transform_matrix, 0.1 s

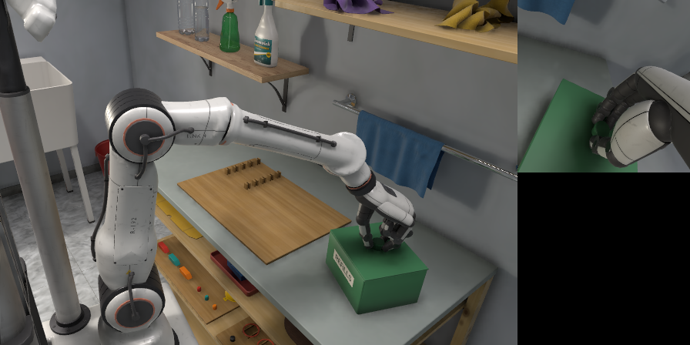R 638 -85 132, 1 3 -100, 92 -40 0, 17, tips 21 46 176, 34 84 178, 9 85 177, -14 61 79, -31 59 72. Base. Camera -40 -658 787, 44 75 -50, 88 -48 4
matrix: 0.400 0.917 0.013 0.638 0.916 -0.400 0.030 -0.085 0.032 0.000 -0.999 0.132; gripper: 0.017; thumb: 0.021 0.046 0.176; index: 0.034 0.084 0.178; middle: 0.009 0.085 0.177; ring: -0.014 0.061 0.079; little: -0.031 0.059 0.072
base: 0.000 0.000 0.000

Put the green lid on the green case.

matrix: 0.400 0.917 0.012 0.638 0.916 -0.400 0.030 -0.084 0.032 0.000 -0.999 0.130; thumb: 0.021 0.045 0.176; index: 0.034 0.085 0.178; middle: 0.009 0.086 0.177; little: -0.030 0.059 0.073
